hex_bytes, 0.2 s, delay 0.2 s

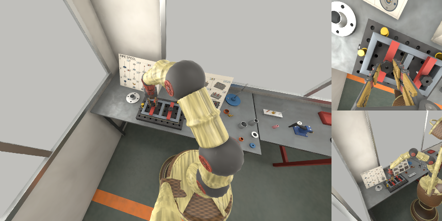R -104 773 498, 1 100 -1, 98 0 18, 39. Base. Camera 891, 0 87 49, 100 0 0

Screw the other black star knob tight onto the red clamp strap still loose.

7FB8027DC800800800C94800800800
